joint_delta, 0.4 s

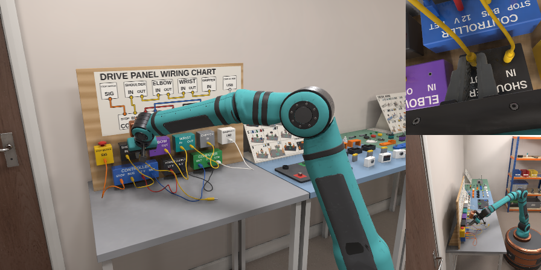R joints -48 16 87 -40 43 57, 720 597 166, 72 16 -68, -21 98 0, 10. Camera -416 562 517, 95 -20 -24, -22 -98 -4

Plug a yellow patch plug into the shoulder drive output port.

R501503499499497501490
